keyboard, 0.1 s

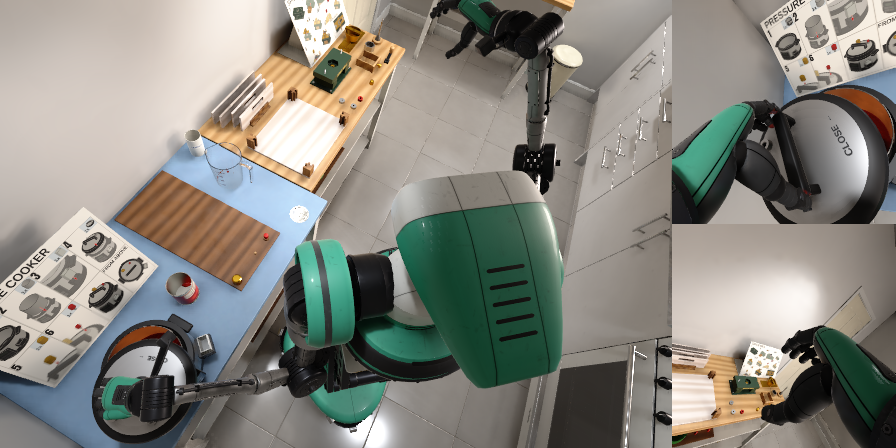R 307 480 747, -26 86 44, -44 -51 74, 77, tips 15 1 124, 21 92 126, 4 93 125, -13 93 121, -27 93 108. L -323 912 28, 0 100 -1, 100 -1 -4, 96, tips 16 13 122, 24 -119 117, 5 -105 122, -12 -109 121, -29 -106 101. Base. Camera 1986, 11 88 45, 99 -13 0

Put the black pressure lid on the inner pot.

R> x1 L> a6 f2 w12 e4
